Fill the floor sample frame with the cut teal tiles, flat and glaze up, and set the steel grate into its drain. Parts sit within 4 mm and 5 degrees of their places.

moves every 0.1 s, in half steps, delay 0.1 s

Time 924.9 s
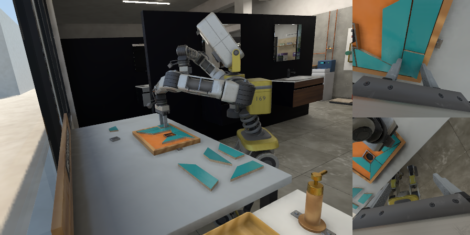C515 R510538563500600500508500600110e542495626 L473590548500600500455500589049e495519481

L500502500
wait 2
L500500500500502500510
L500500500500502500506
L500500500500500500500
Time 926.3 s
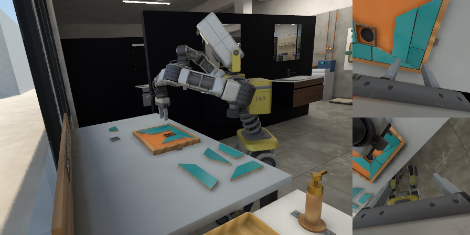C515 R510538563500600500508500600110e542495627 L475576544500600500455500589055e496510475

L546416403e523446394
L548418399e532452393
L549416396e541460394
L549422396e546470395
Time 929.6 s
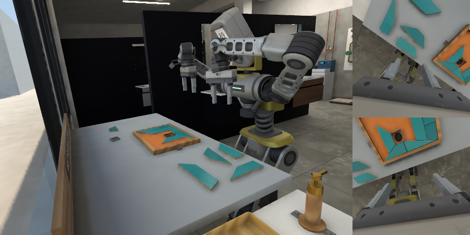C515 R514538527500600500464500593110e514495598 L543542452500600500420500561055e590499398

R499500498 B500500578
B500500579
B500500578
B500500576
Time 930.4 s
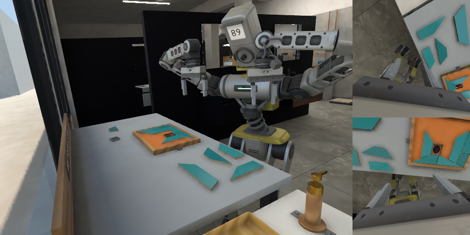C515 R518538489500600500427500568110e487495552 L577542435500600500402500519055e643499406

B500500541
R499500503 B500500530
B500500519
L498500501500502500500 B500500508
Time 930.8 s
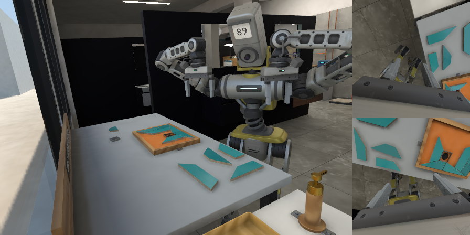C515 R522538479500600500419500559110e483495538 L587542433500600500400500507055e657499413

hold
hold
hold
hold
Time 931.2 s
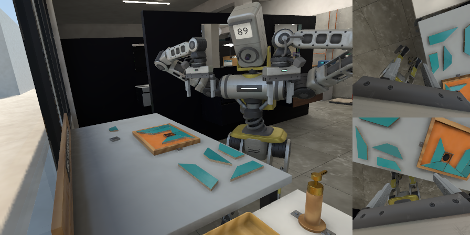C515 R523538478500600500418500557110e483495537 L589542433500600500400500506055e658499414

R501508494500496500460
R502520489500490500460
R505544471500478500468
R510568450500464500500
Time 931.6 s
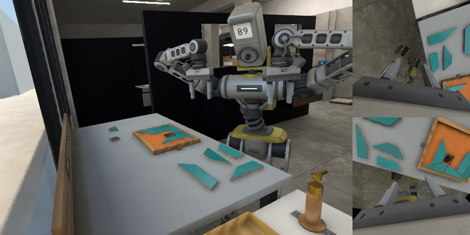C515 R523541476500600500415500552070e483495535 L589542433500600500400500506055e658499414

R514586431500448500500e498522425
R517594420500438500500e503528414
R516596415500434500500e507538409
R518598414497434499500e512548409
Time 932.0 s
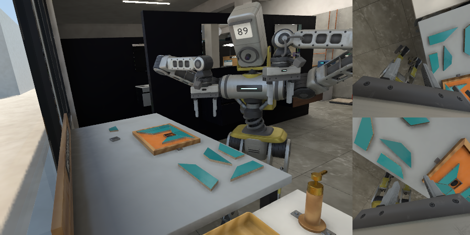C515 R527559461500600501401500515064e482500520 L589542433500600500400500506055e658498414

R517598417497436499500e515552414
R514596424498442501500e518556421
R512590442498456501500e517550439
R508580461500470500500e513542458
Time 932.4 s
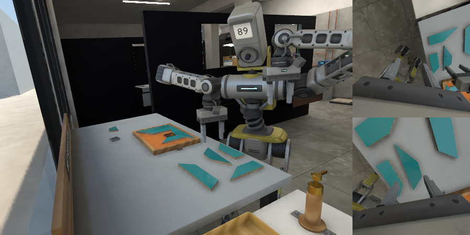C515 R530578446500600501403500475064e485511501 L589542433500600500400500506055e658498414

R501552480497484499500
R500528493
R499510498
hold
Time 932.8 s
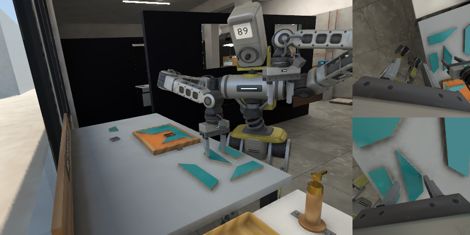C515 R531590440500600500408500461064e487518495 L589542433500600500400500506055e658499414

hold
hold
R496502505500502500500
R492506510502504499500
R489506512503504501500
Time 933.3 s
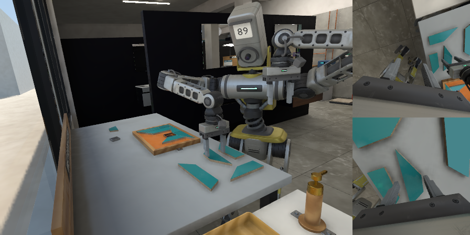C515 R530590441500600500408500462064e487518496 L589542433500600500400500506055e658499414

R490508511501504502500
R494512506
R497516502500502500493
R500512500
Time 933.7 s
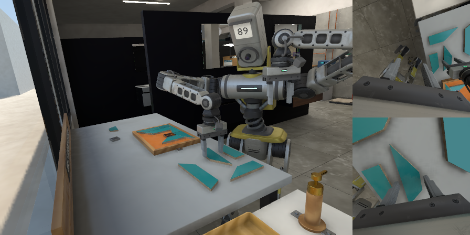C515 R529592443500600500407500464064e485519497 L589542433500600500400500506055e658499414

R500506500
hold
R500500500500500500483
hold
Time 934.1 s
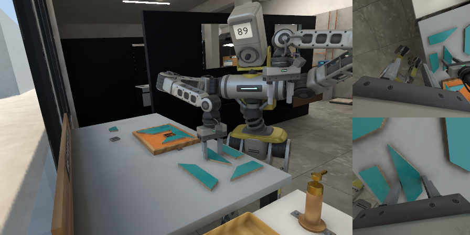C515 R528594443500600501406500465057e485520497 L589542433500600500400500506055e658499414

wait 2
R500496500
R500484500
R500468500
R498452501500502500500
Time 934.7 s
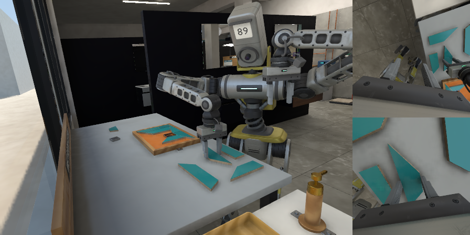C515 R528594443500600501406500465049e485519497 L589542433500600500400500506055e658499414

R494444506500508500500
R484454515500524500500
R469472533500544500500e483478543
R451488549500570500500e472482564
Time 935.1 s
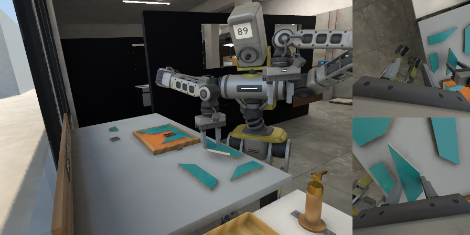C515 R527583444500600500404500472049e484515501 L589542433500600500400500506055e658498414

R438496562500590500500e468490579
R432498571500600500500e467496591
R430498572500604500500e471502598
R430500572500604500500e477508599
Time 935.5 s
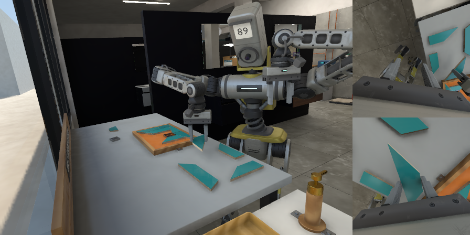C515 R514581457500600500406500533049e478512518 L589542433500600500400500506055e658499414

R430500572502604499500e484512599
R428500573502604499500e489516600
R428500573500604500500e497524600
R430498572501604502500
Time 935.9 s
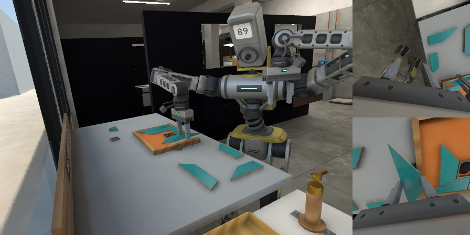C515 R499581473501600500457500590049e474515540 L589542433500600500400500506055e658499414

R430498572501604502500
R427500572501604502500
R427500572500604500500
R432500568500600500500
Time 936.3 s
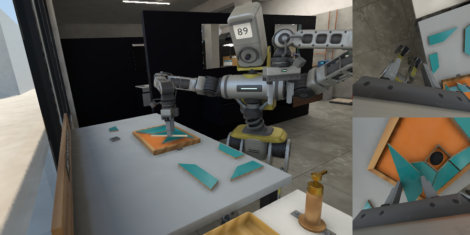C515 R484581489500600500532500595049e475523560 L589542433500600500400500506055e658499414

R438502562501592502500
R453512548501570502500
R469520533500546500500
R484522515500522500500
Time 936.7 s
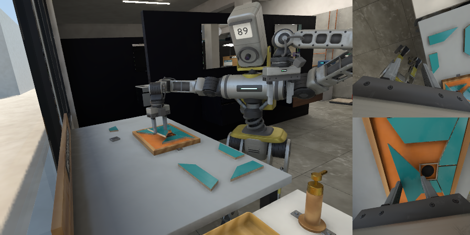C515 R471583502500600499584500555049e480532574 L589542433500600500400500506055e658499414

R493520504500508500500
R500514500
R502508499
hold
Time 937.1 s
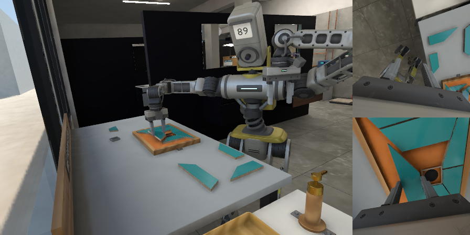C515 R469587504500600499589500545049e481534575 L589542433500600500400500506055e658499414

hold
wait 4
R501500502
R502500503
R504500502503502501500
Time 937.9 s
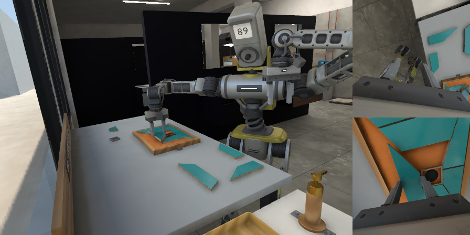C515 R469587504500600499589500546049e481534575 L589542433500600500400500506055e658499414

R503504501
R501508502500500500500
R501510502
R500508500
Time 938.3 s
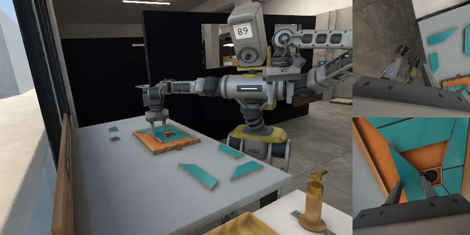C515 R470588504500600500589500545049e481534575 L589542432500600500400500506055e658499414

R499504498
R499502498
R500500500
hold
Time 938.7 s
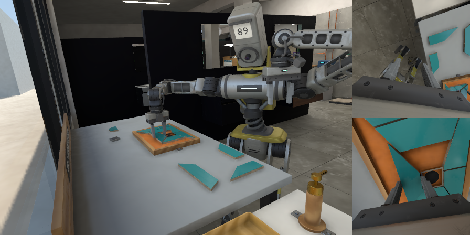C515 R470590504500600500589500545049e481535575 L589542433500600500400500506055e658499414

hold
R500500500500500500510
R500500500500500500506
hold
hold
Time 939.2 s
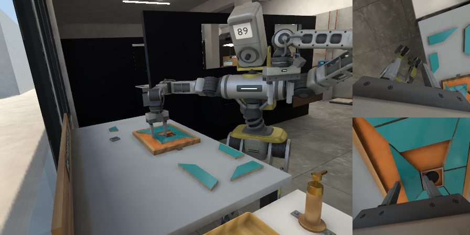C515 R470590504500600500589500545059e481535576 L589542433500600500400500506055e658499414

R500494500500500500509
R500482500
R504472492
R512468478
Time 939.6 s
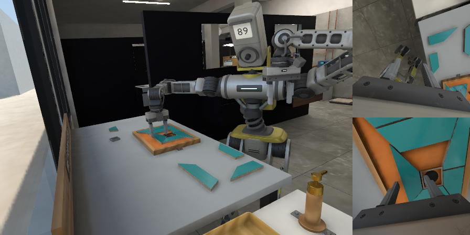C515 R470588504500600500589500545064e481534576 L589542433500600500400500506055e658499414

R521476452
R532488424
R543496402500498500500e470442403
R550500391e476438387
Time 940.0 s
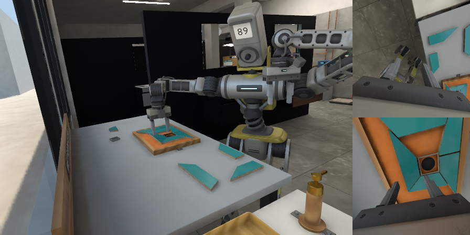C515 R473583497500600500589500545064e477528566 L589542433500600500400500506055e658499414

R551500385e485446376
R553500384
R552500382
R552500382500498500500
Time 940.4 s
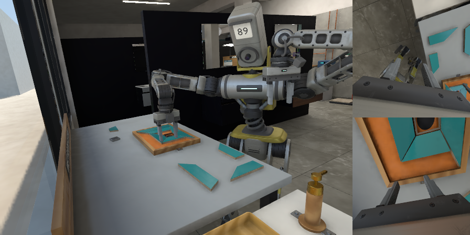C515 R483583473500600501589500546064e473517540 L589542433500600500400500506055e658499414

R552500382
R553500384
R552502382497498499500
R552504382e555506387
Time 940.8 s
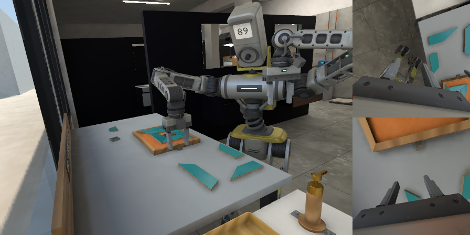C515 R496583445500600501588500547064e479514513 L589542433500600500400500506055e658499414

R550510386e564512393
R547518393
R539526410
R527526435
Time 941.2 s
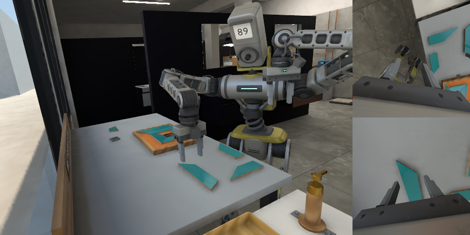C515 R507585421500600501588500547064e492518490 L589542433500600500400500506055e658499414

R514522462
R503512483
R498506494
R497502499
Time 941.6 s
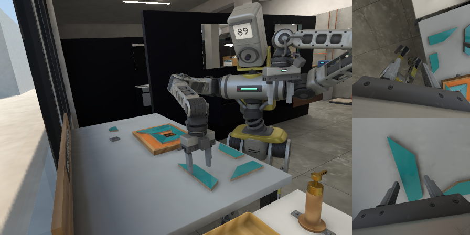C515 R511590411500600500588500547064e500523481 L589542433500600500400500506055e658499414

hold
hold
hold
R498508501
R498516501
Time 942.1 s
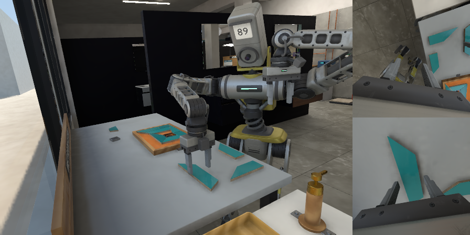C515 R511590411500600500588500547064e500523481 L589542433500600500400500506055e658499414

R498520501
R498516501500498500493
hold
R500504500500500500500
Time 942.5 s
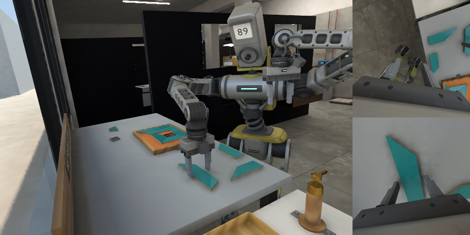C515 R511593411500600500588500548060e499525481 L589542433500600500400500506055e658499414

hold
R500500500500500500483
hold
hold
